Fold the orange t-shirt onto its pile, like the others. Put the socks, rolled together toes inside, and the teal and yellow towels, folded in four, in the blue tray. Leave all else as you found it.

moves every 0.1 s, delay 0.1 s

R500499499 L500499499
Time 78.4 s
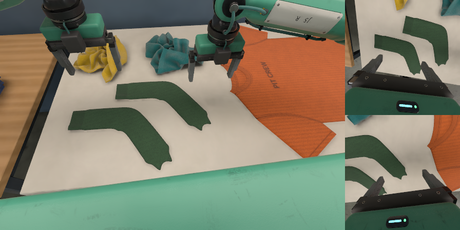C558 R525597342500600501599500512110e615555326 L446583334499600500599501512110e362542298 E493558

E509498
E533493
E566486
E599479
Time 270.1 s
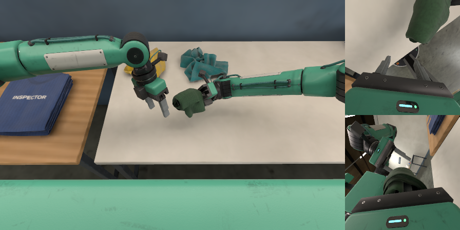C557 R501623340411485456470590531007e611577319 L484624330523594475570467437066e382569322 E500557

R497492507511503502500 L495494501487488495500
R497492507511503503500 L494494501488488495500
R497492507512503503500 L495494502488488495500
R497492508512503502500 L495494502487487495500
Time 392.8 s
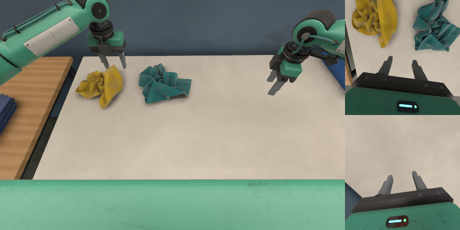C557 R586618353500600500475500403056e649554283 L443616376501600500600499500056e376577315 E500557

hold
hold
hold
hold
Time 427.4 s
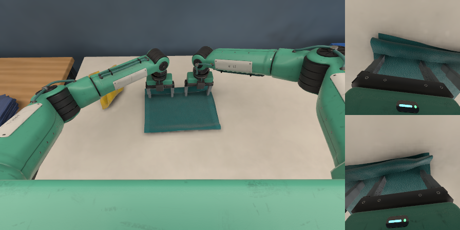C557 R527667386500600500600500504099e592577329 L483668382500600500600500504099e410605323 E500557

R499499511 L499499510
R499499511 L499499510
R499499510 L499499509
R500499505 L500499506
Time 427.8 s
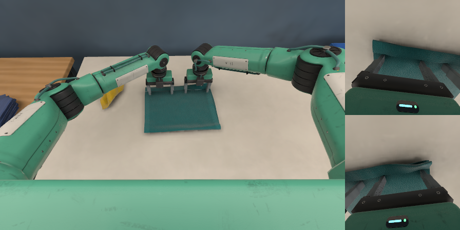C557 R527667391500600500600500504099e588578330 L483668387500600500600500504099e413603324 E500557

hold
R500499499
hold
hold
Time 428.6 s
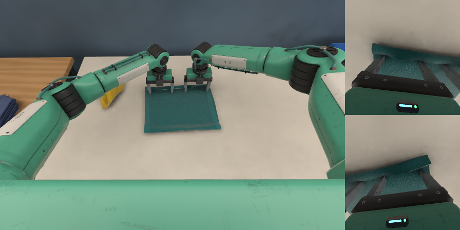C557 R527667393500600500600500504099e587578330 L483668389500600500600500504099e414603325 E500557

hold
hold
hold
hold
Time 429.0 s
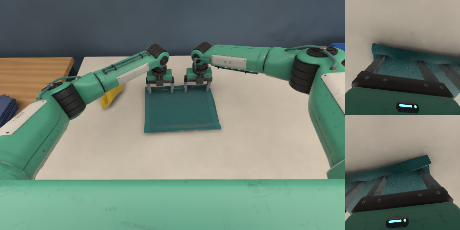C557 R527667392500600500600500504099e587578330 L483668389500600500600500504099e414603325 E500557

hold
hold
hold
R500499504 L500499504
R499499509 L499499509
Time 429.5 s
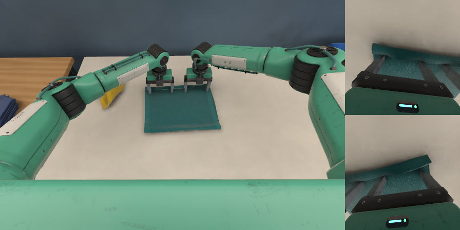C557 R527667393500600500600500504099e587578330 L483668389500600500600500504099e414603325 E500557

R499499512 L499499512
R500499512 L500499512
R499498511 L500499512
R499498511 L499499511
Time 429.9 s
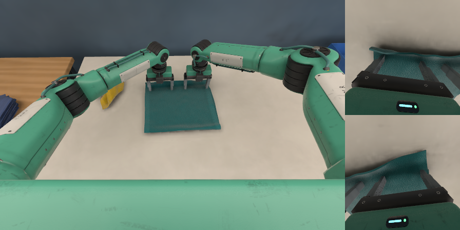C557 R527667397500600500600500504099e583579331 L483668394500600500600500504099e418602326 E500557

R500499511 L499498511
R499499511 L499498512
R499499511 L499499512
R499499511 L500499512
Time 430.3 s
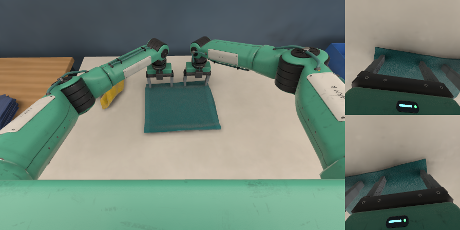C557 R526667403500600500600500504099e578580332 L482668399500600500600500504099e423600327 E500557

R500499511 L499499512
R500499510 L500499510
R500499506 L499499505
L500498501
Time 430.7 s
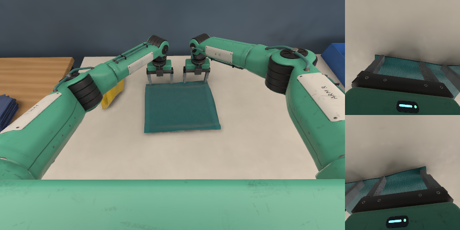C557 R526667408500600499600500504099e572582332 L482668405500600500600500504099e429598329 E500557

hold
hold
hold
hold
R503495498500499500483 L496495497500499500483
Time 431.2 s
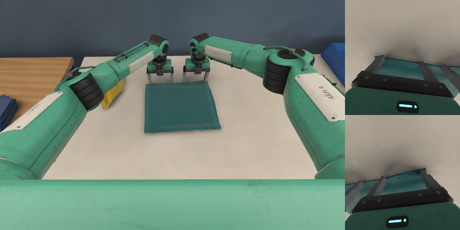C557 R526667409500600500600500504099e571582333 L482668405500600500600500504099e430598329 E500557

R506491497500497500467 L492491495500497500467
R507488497500496500500 L491489495500497500500
R508490497500497500484 L491490495500497500482
R512496497 L487496494e487498499
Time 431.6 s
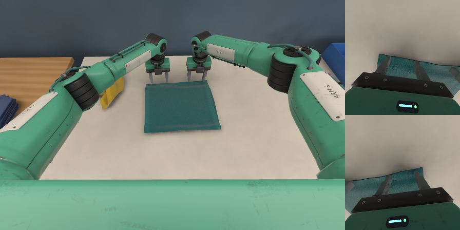C557 R528664408500600500600500507066e575580332 L480665404500600500600500507066e425598329 E500557

R515503496500499500487 L483503493500499500487
R517506495 L480506492
R515506495 L481506492
R510506496 L488506495
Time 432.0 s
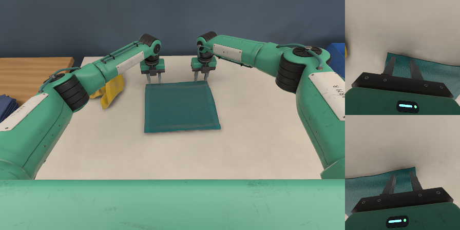C557 R534665407500600500600500509040e580580331 L473666402500600500600500509041e417598327 E500557

R503508498 L496508497
R500509499 L500508499
R500508499 L500508499
L500504499
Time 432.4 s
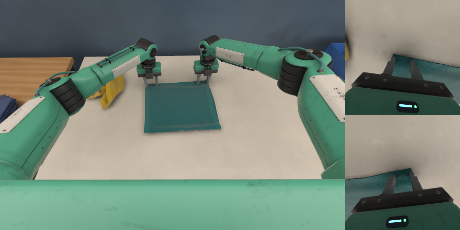C557 R537669407500600500600500509040e581582331 L470669401500600500600500509041e415600326 E500557

R500502498
hold
hold
R498502498500500500490 L502502499500500500490
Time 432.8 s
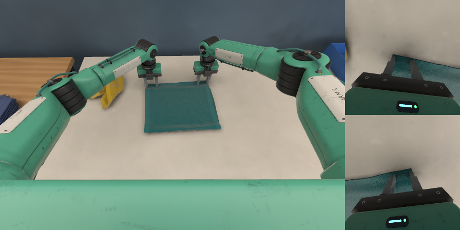C557 R537669407500600500600500509040e581582331 L470670402500600500600500509041e415601326 E500557

R495502498500500500490 L504501499500500500490
R494502498500500500490 L506501499500500500490
R494502498500500500490 L506501499500500500490
R494502497500500500490 L505501499500500500490
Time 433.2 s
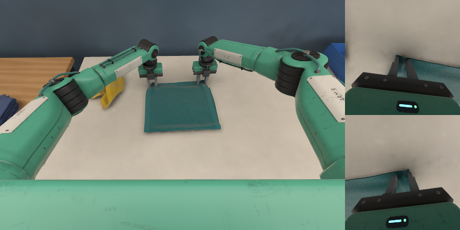C557 R535669407500600500600500509021e580582331 L472670402500600500600500509021e417601327 E500557

R495502497500500500490 L505501500500500500490
R494502498500500500490 L506501500500500500494
R495503498500500500495 L506501499500500500495
R496502498499500500495
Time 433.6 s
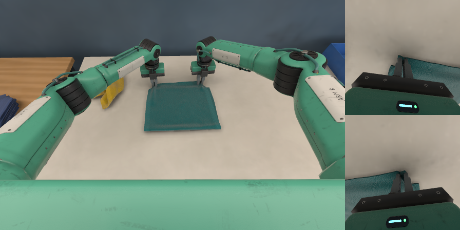C557 R533669407500600500600500509005e579582332 L474670402500600500600500509005e419601327 E500557

R498500497 L501499498
R499488493500500500500 L501487494
R500474488 L502473490500500500490
R501464486500500500490 L502463487e486488503
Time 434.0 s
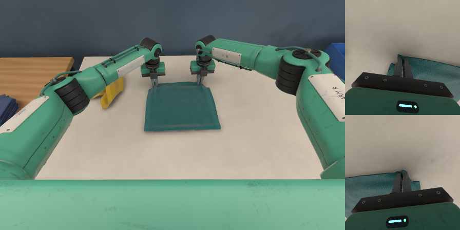C558 R532666405500600500600500509005e580581331 L475667400500600500600500509005e418600326 E500557

R501465486 L501465487e488487503
R501478491 L500479492
hold
R500500499 L500500499
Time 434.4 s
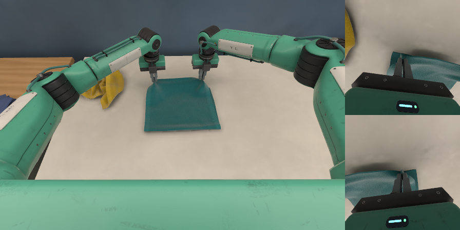C557 R533655401500600500600500509004e588573331 L475655397500600500600500509004e412596328 E500557

hold
hold
hold
hold
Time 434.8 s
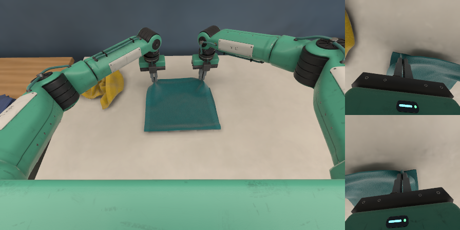C557 R533655401500600500600500509004e588573330 L475656396500600500600500509004e412596327 E500557

hold
R500485490502500500500 L500485490502501500500
R501471480504501500500 L501471481504501500500
R502464475505501501500e526476493 L501465476505501500500
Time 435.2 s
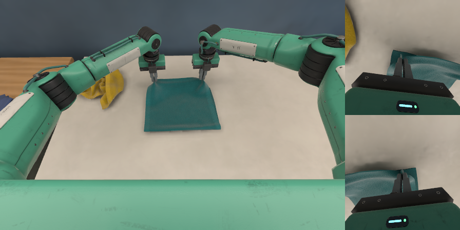C558 R533651398500600502600500509004e590572329 L475652393500600502600500508004e410596326 E500557

R502466475504501501500 L502466476504501500500
R502467476504501501500 L502467478504501501500
R501469476504501500500 L502469478503501501500
R502470473504501500500 L502470474504501500500
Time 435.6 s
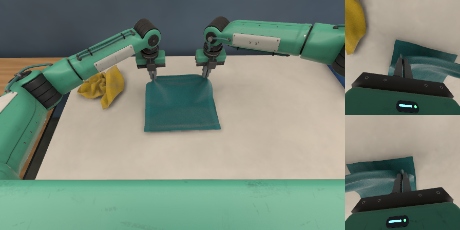C557 R533637388499600509600500507004e603562326 L476638384499600510600500507004e401593325 E500557

R502472469503501500500 L502472470504501500500
R502474467504501500500 L501474468504501500500e487493498
R501474466504501500500 L502474468504501500500
R502474467504501500500 L502475468504501500500
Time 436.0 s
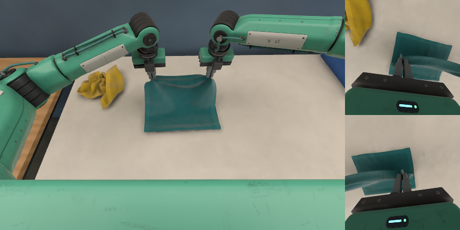C557 R534625375500599516600500506004e612554320 L476626372499599516600500506004e395590324 E500557

R502475468504501501500 L502475469504501501500e492485501
R502481468 L502481470503501501500e491479502
R502486468502501500500 L503487470502501500500e493484501
R502490468502501499500 L502490470501502500500e492485500
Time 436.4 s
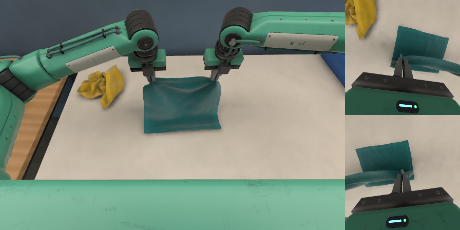C557 R535616361499598521600500505004e620550315 L477617359499598522600500505004e390584324 E500557

R501490468502501500500 L502490470501502500500e494484501
R501489468502501500500 L502489470502501500500e497484502
R502491468 L502490469e496481502
R502496468 L502496469500501500500e496487501
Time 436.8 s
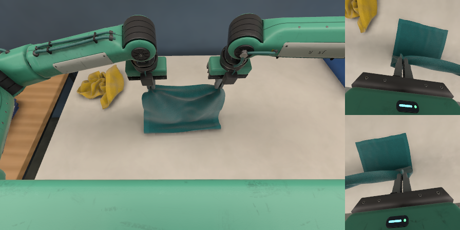C557 R536612348500597524600500503004e624547310 L478612346499597525600500503004e388577325 E500557

R501502468499501500500 L502502469498501500500e498499500
R501505468498501500500 L502506469e500506500
R502505468497501500500 L502506469498501500500e500498501
R502505467497501500500 L502505468497501500500e499490502
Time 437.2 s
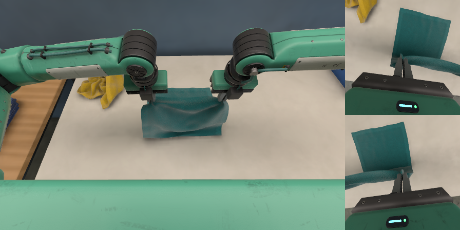C557 R537613334500597523600500502004e627547308 L479614333499597523600500502004e387575325 E500557

R501505469 L501504470e501493502
R500503480499500500500 L500503481498500500500e501499501
L500501493
hold
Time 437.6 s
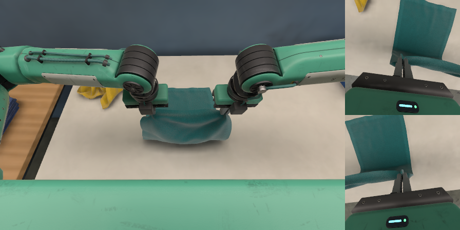C557 R537615324500598520600500502004e628548307 L479616324499598520600500502004e388572326 E500557

hold
hold
hold
hold
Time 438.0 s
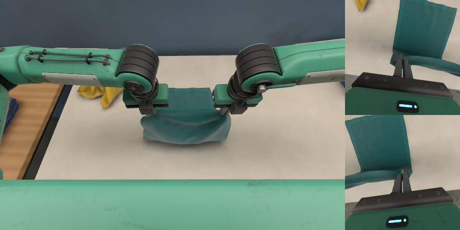C557 R537615324500598520600500502004e629548307 L479616324499598520600500502004e388572326 E500557

hold
hold
hold
hold
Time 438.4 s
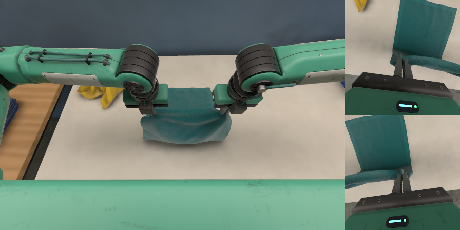C557 R537615324500598520600500502004e629548307 L479616324499598520600500502004e388572326 E500557

hold
hold
hold
R499497512500501500500 L499497512
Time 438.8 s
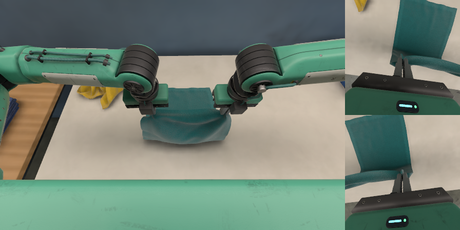C557 R537615324500598520600500502004e629548307 L479616324499598520600500502004e388572326 E500557

R499495524e496496503 L499495525500501500500
R499495530e494496504 L498495531
R498495530e494498505 L498495531501501499500
R498494529e495499505 L498494530
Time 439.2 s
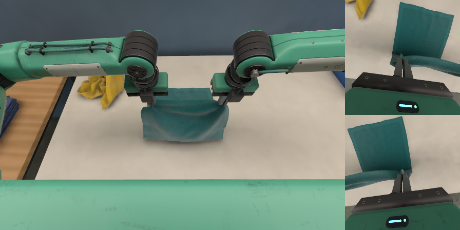C557 R537614335500598519600500501004e627547308 L479614334499598519600500501004e387571325 E500557

R499495529500501500500e493498506 L499495529501501500500
R499503528 L499502529500501500500
R499510528499501500500 L498509530499501500500
R498513529498501500500 L498513530498501500500
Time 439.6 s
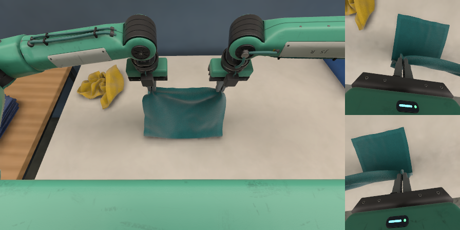C557 R536614348500598519600500501004e625546310 L479614348500598519600500500004e387570326 E500557

R498513529 L498513530498500500500
R498514528499500500500 L498514529498500500500
R499514528498501500500 L498514528
R499517525498501500500 L499517526499501500500e508505503
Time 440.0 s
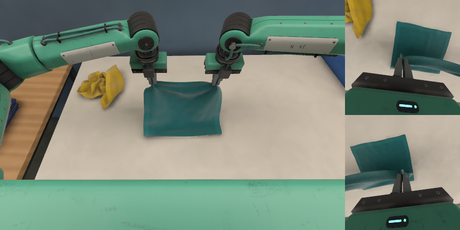C557 R536620361500599515600500500004e620550314 L478621361500599515600500500004e389573326 E500557

R499520524499501500500 L498520525498501500500e509507503
R498522522499500500500 L498522524498501500500e510509503
R498522522498501500500 L498522524498501499500e510509503
R498522522498501500500 L498521523
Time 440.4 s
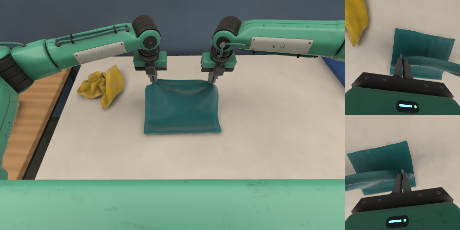C557 R535629371500599512600500500004e615555318 L478630372500599512600500499004e392576327 E500557

R499522522498501500500 L498521522499501500500
R499522518498500500500 L498522519498501500500
R498521515498500501500 L499522516497500500500
R499521513498501501500 L498522514497500500500
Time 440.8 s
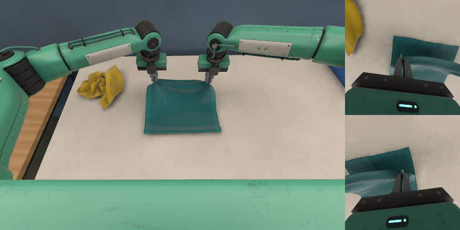C557 R535639380500600508600500499004e609561322 L477640382500600509600500498004e397580328 E500557

R499521512498501500500 L499522513498501500500
R499522513497501500500 L499522513498501500500
R498522512497501500500 L499521513498501500500
R499520509 L499520510498501500500
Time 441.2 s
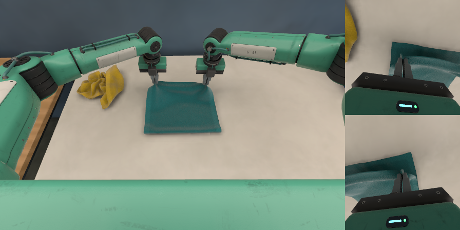C557 R535649387500600503600500498004e603567325 L477650388500600504600500498004e402584329 E500557

R499517506499500500500 L499517507499500500500
R500516505e488508504 L499515505
R499516504 L499516504499500500500
R499516504499501500500 L499517504
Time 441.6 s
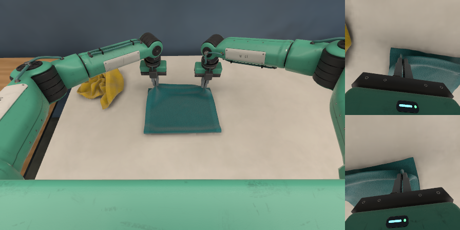C557 R534658390500600502600500498004e598572327 L477658391500600502600500498004e406588329 E500557

R500517504 L500517505499501500500
R499517505 L499517505e513505502
R499516504 L499516504
R500508502500500500500 L499508502
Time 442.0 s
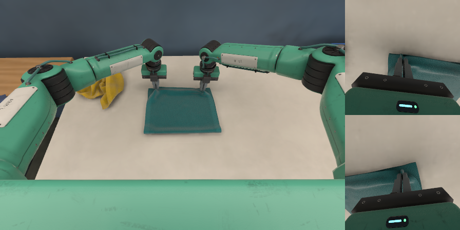C557 R534665392500600500600500498004e594576328 L476666394500600501600500497004e411591329 E500557

R500502499 L499502500
hold
hold
hold
hold
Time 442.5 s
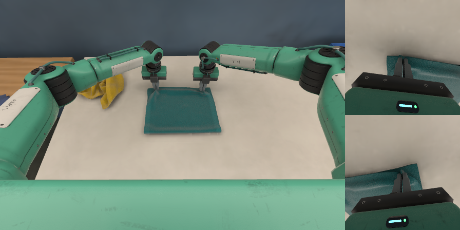C557 R534666393500600501600500498004e593577328 L476668395500600501600500497004e412592329 E500557

hold
L500499500
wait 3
R501496499499501493500 L500500499500500500510
R501490500499501487500 L500501499500500500514
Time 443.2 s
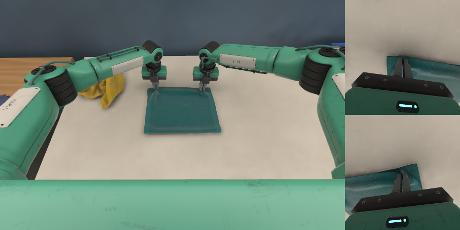C557 R534666393500600501600500498004e593577328 L476668395500600501600500497004e412592329 E500557

R500489501500500485500 L497501499
R500490500500500485500 L494500499500500500512
R501492499500500486500 L492499499
R501492499500500486500 L492499499500500500512
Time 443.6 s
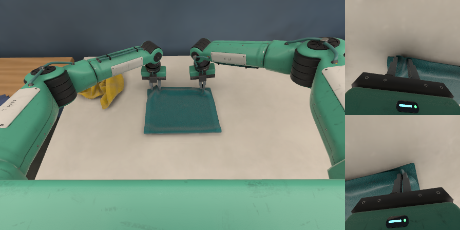C557 R534663393520598499598480497004e584573331 L475668395500600501600500497030e412592329 E500557

R501493499500500486500 L493499499
R500494500500500487500 L494498499
R499499500500500492500 L496496498
R498503500 L498493498
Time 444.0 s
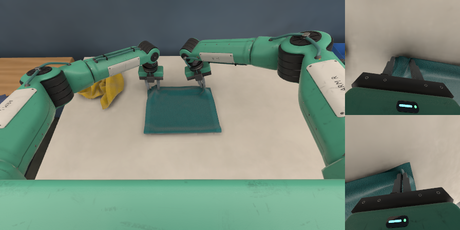C557 R535660393538592499592462497004e575572334 L472668395500600500600500497042e409592328 E500557

R499506499500500500500 L499492498
R498507499 L499492498
R497507499500500501500 L499492498
R496506499501499502500 L499492498500500500504
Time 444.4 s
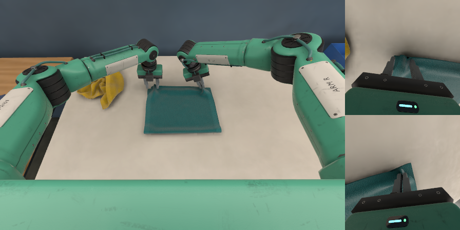C557 R534663394540592499592460497004e572573334 L471666395500600501600500497042e408591328 E500557

R498504499501500506500 L500492497
R500503499500500511500 L500491497500500500505
R501502499500500514500 L499490497
R501502499500500515500 L499490496
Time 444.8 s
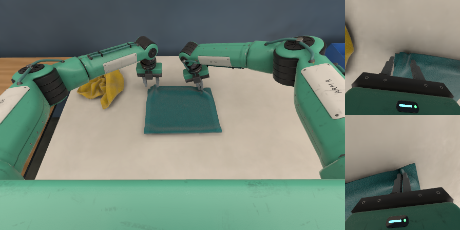C557 R533665394532595499595468498004e576575333 L471662394500600501600500497047e406590328 E500557

R499503498500500515500 L498491496
R499503499500500513500 L498491497
R500501499501500508500
L500497499500500500503
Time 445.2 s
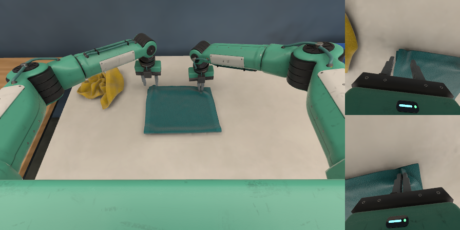C557 R533667394512599499599488498004e586577331 L470659393500600501600500497047e404588328 E500557

R500499499500500501500 L500499499
hold
R500499499500500501500
hold
